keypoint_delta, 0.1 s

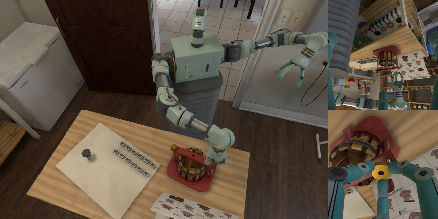R 206 1031 419, -1 100 1, 4 1 -100, 24, tips 0 -23 146, 16 8 145, -17 9 146. L 652 917 857, -49 82 -31, 81 29 -50, 142, tips 0 82 147, 71 -41 147, -71 -41 147. Base. Camera 1279, -3 81 58, 100 4 0

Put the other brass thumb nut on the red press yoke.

R513508497499501483503500513t500518492i486487491m515485490 L500500500 B500500500
